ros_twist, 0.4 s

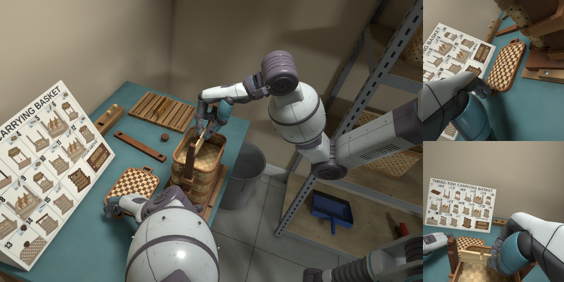R 596 -130 250, 11 33 -94, 97 -26 3, 0, tips 21 49 153, 25 68 155, 9 56 79. L 715 107 25, 20 28 -94, -84 54 -2, 119, tips 21 17 150, 32 -135 151, 5 -134 153. Base. Camera 487 457 795, 10 -71 -69, -95 -28 15

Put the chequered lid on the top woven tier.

right_twist: {linear: {x: 0.000, y: 0.000, z: 0.000}, angular: {x: 0.00, y: 0.00, z: 0.00}}
right_gripper: {position: 0.000}
right_thumb: {thumb_x: 0.000, thumb_y: 0.000, thumb_z: 0.000}
right_index: {index_x: 0.000, index_y: 0.000, index_z: 0.000}
right_middle: {middle_x: 0.000, middle_y: 0.000, middle_z: 0.000}
left_twist: {linear: {x: -0.004, y: 0.154, z: -0.001}, angular: {x: 0.00, y: 0.00, z: 0.00}}
left_gripper: {position: 0.119}
left_thumb: {thumb_x: 0.000, thumb_y: 0.000, thumb_z: 0.000}
left_index: {index_x: -0.005, index_y: 0.003, index_z: 0.003}
left_middle: {middle_x: 0.000, middle_y: 0.000, middle_z: 0.000}
cmd_vel: {linear: {x: 0.000, y: 0.000}, angular: {z: 0.000}}
